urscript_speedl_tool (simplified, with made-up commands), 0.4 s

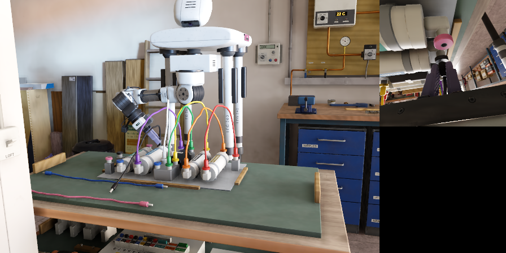R -141 327 1435, 65 76 -6, 10 0 100, 13. Base. Camera 429, 0 18 98, 100 2 0

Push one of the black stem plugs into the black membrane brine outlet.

speedl(in_tool([0.009, 0.002, 0.011, 0.01, 0.00, -0.01]), a=5)
rq_move(254)
set_base([0.000, 0.000, 0.000])
